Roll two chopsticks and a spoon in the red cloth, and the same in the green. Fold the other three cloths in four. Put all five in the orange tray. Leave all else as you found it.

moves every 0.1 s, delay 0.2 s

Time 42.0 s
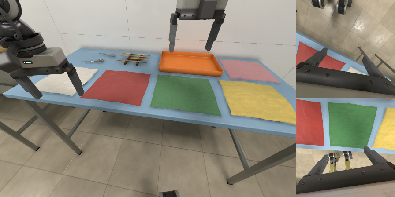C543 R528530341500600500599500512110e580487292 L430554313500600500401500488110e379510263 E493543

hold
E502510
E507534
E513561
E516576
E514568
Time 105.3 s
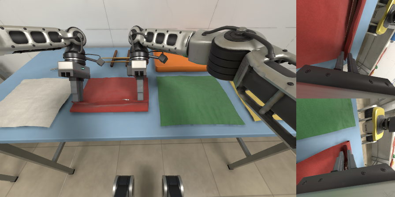C549 R488576317501573432501432427012e539526305 L431577316501573432501432427012e397517292 E500549

R500497498500500500506 L500497498500499500506
R500497499 L500497499
R500497500 L500497500
R500496502 L500496502
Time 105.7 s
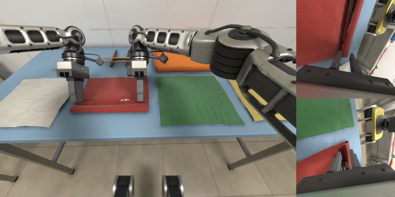C549 R488576316501573432502432427026e541526306 L431576315501573432502432427026e396516292 E500549

R500494503 L500495503
R500493505 L500493505
R500492507 L500492507
R500491509 L500491509
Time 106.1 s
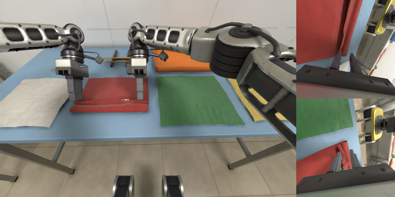C549 R488574317501573432502432427026e540525306 L431574315501573432502432427026e396516292 E500549

R500491510 L500491510
R500493509e486495498 L500492509
R500495506e488493498 L499494506
R500496503e492495498 L500497503e502498502
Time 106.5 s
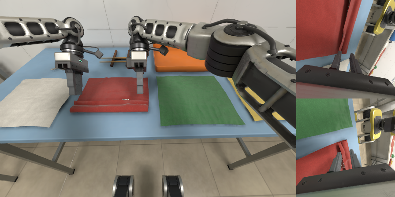C549 R488570320501573432502432427026e536524305 L431570319502573432502432427026e399515293 E500549

Le501496500
R500500500
hold
hold
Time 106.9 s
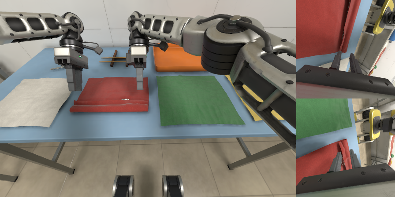C549 R488568322501573432502432427026e533522304 L431569321502573432502432427026e400514294 E500549

hold
R500500507503500500500 L499500507503500500500
R500500515507500500500 L499500515507500500500
R499501523511500500500 L500501523511500500497
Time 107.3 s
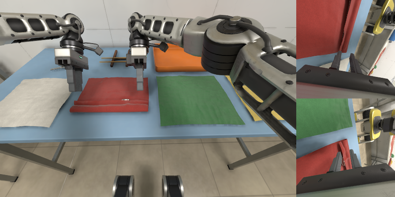C549 R488569322501573432502432427026e533522304 L431569321501573432502432427026e400514294 E500549

R499502527514500500497 L500502527514500500500
R499502528516500500500 L499502528516501500500
R500503527516499500500 L499502527516500501500
R500504525516499501500 L499503525516500501500
